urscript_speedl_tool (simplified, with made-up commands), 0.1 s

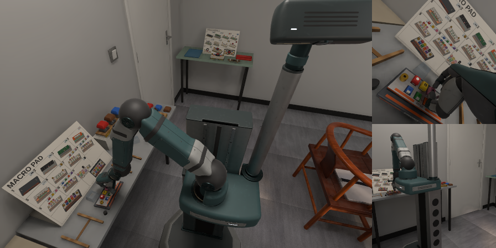R -404 908 537, -6 100 1, -96 -6 29, 5, tips 18 33 106, 18 60 108, 7 45 63. Base. Camera 1691, 0 65 76, 100 -1 0

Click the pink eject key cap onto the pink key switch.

speedl(in_tool([0.000, 0.000, 0.000, 0.00, 0.00, 0.00]), a=5)
rq_move(239)
set_thumb([0.000, -0.020, 0.005])
set_index([0.000, 0.025, 0.005])
set_middle([0.000, 0.000, 0.000])
set_base([0.000, 0.000, 0.00])
